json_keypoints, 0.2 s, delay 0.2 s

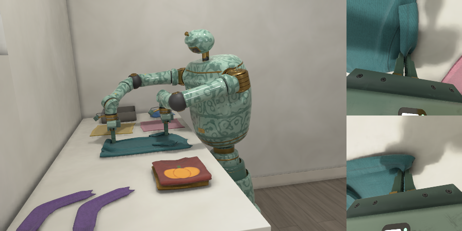R 605 -203 814, 0 -1 -100, -37 -93 1, 5. L 314 -129 816, 1 0 -100, -38 -93 0, 5. Base. Camera 1086 1330 1282, -48 -85 -22, -86 50 -6
{"right": {"points": [604.3, -200.8, 934.4, 609.2, -191.0, 814.2, 599.9, -214.1, 814.5]}, "left": {"points": [312.4, -129.1, 936.4, 308.9, -140.9, 816.3, 318.4, -117.5, 816.4]}, "base": [0.0, 0.0, 0.000]}

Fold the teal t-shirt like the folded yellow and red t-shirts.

{"right": {"points": [606.2, -198.8, 940.2, 611.3, -188.2, 820.0, 601.3, -212.9, 820.4]}, "left": {"points": [313.9, -126.5, 947.9, 310.2, -138.5, 827.8, 320.3, -113.6, 828.0]}, "base": [0.0, 0.1, 0.000]}
